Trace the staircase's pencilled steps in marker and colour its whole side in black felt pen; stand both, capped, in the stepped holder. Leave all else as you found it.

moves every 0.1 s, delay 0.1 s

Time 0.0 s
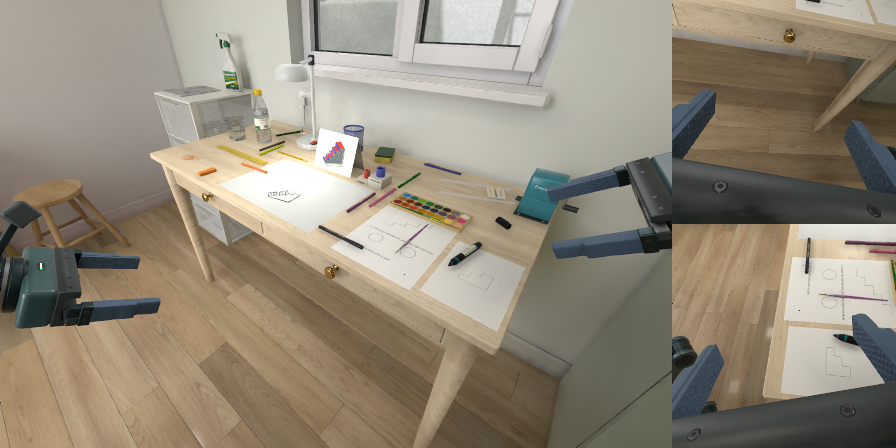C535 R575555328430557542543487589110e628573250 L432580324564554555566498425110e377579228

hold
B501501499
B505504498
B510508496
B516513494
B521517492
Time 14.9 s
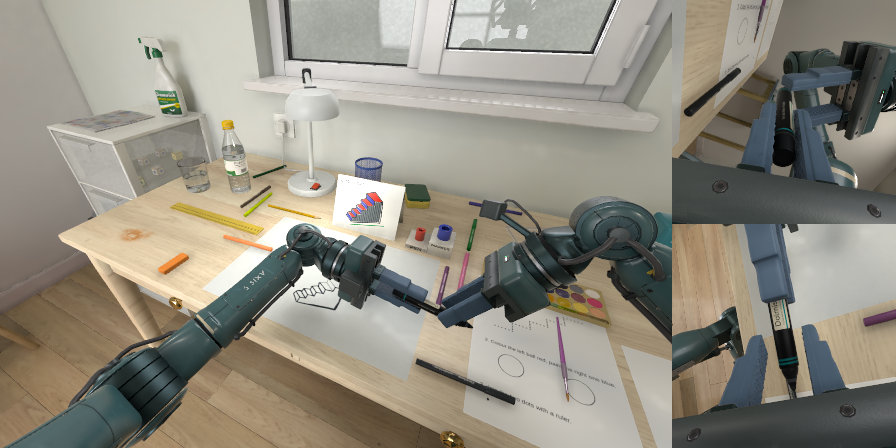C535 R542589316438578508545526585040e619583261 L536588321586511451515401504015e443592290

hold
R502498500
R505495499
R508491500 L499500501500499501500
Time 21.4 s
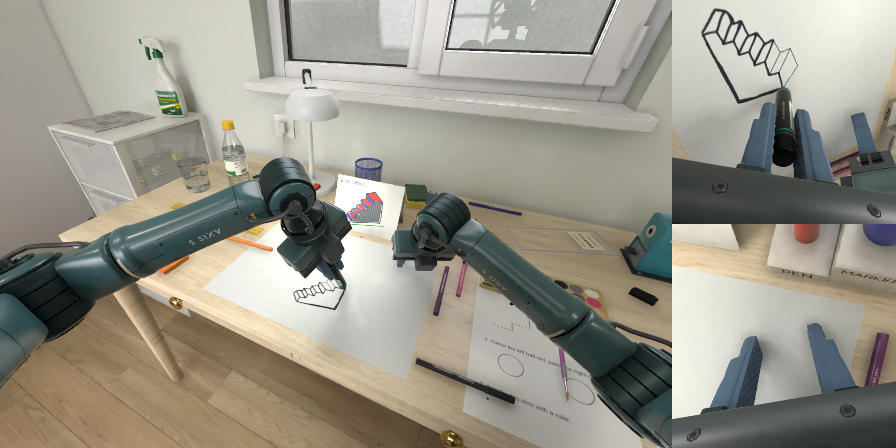C535 R544610366501587549600499499040e592585287 L502594344528592528566461564015e420562301

hold
hold
L499503505
L498503508
L497503510
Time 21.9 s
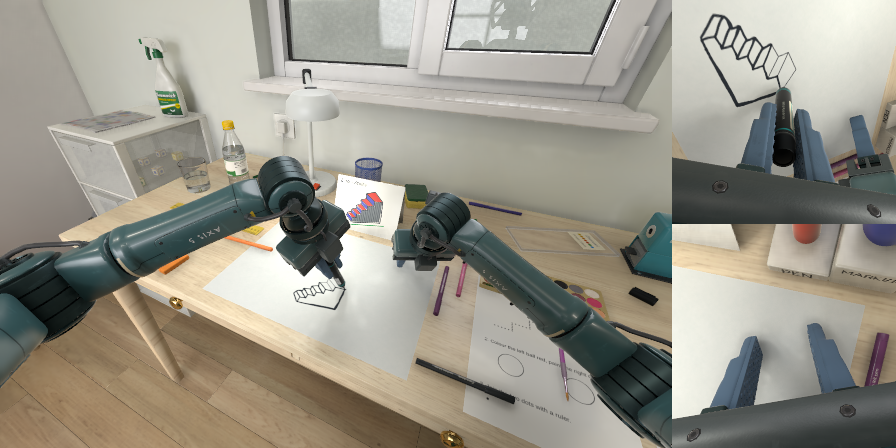C535 R544610366501587549600499499040e592585287 L502594345528592528566461564015e420562301

L497503509
L497503509
L497503509
L497503509
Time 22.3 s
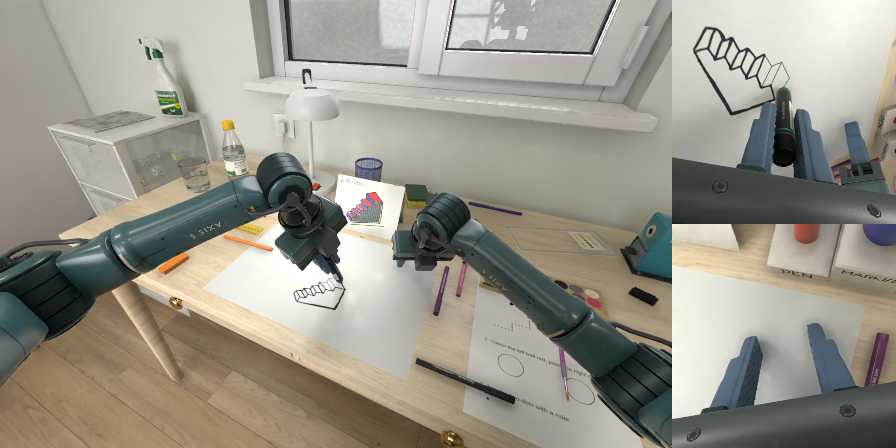C535 R544610366501587549600499499040e592585287 L501594348528592528566461564015e421562302

L497503508
hold
L498503502
L494503501
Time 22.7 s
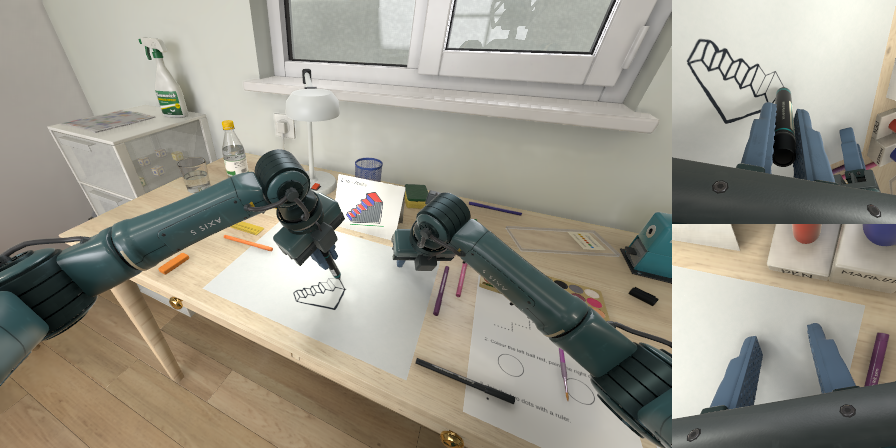C535 R544610366501587549600499499040e592585287 L500594350528592528566461564015e420561302

L491503502
L493503502
hold
hold
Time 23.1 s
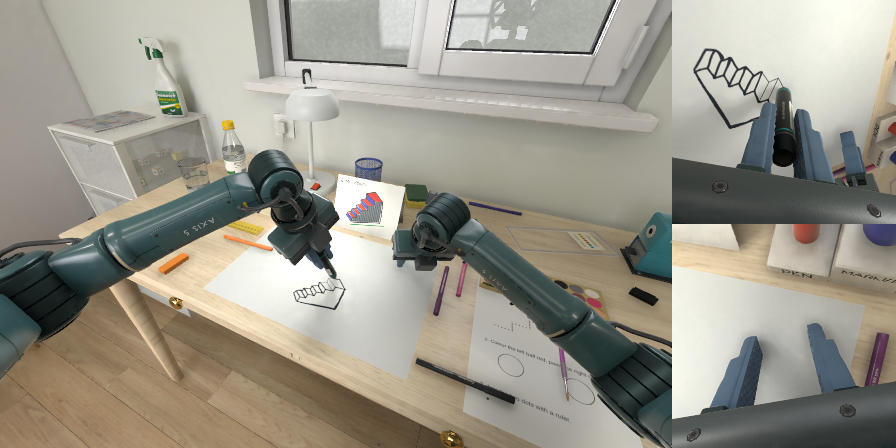C535 R544610366501587549600499499040e592585287 L497594351528592528566461564015e419561301

L496503501
L493503501
L491503502
L491503502
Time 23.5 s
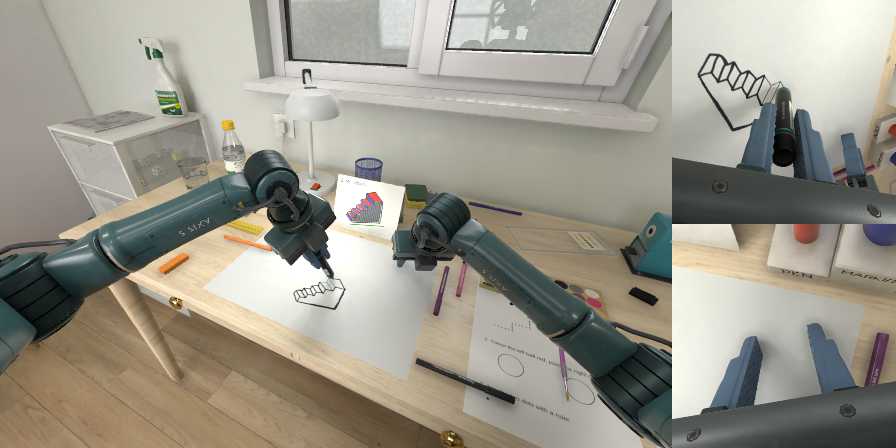C535 R544610366501587549600499499040e592585287 L495594351528592528566460564015e417562300

L494503501
L498503499
L499503497
L499503496
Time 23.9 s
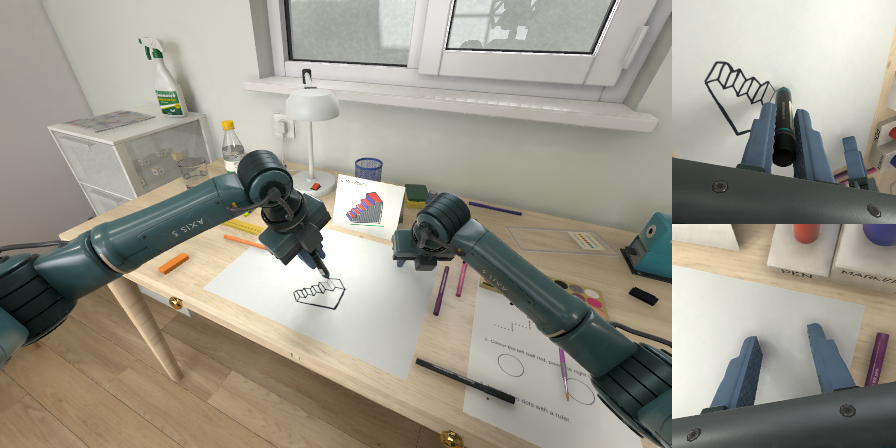C535 R544610366501587549600499499040e592585287 L494594350527592529566460564015e416562300

L499503497
hold
hold
hold
L499503497
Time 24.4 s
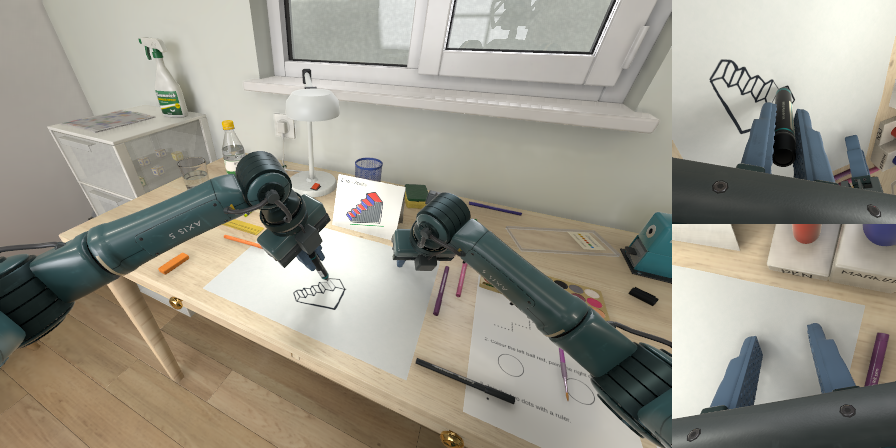C535 R544610366501587549600499499040e592585287 L494594349527592529566460564015e415562299

L499503495
hold
L498503499
L496504501
